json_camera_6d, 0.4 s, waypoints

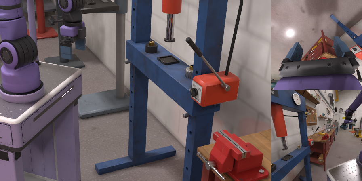R -230 -147 1557, -3 90 44, 35 -41 84, 94. Camera 877, 3 -90 -44
{"arm": {"position": [-0.230, -0.147, 1.557], "rotation": [-0.936, -0.179, 0.304, 0.351, -0.408, 0.843], "gripper": 0.094}}

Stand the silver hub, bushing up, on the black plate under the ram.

{"arm": {"position": [-0.217, -0.146, 1.572], "rotation": [-0.957, -0.174, 0.232, 0.285, -0.415, 0.864], "gripper": 0.094}}
